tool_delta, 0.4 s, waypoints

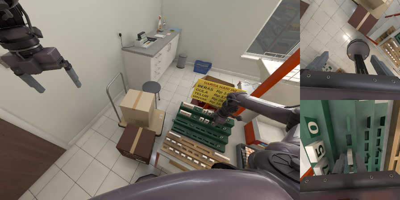R 491 693 381, 0 100 0, -46 0 -89, 26. L -322 232 274, 0 100 0, 97 0 24, 110. Base. Head -14 48. Camera 828, 0 74 67, 100 0 0

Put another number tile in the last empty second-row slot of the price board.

R496513450500500500500 L500500499500500500500 B500500500 E503498
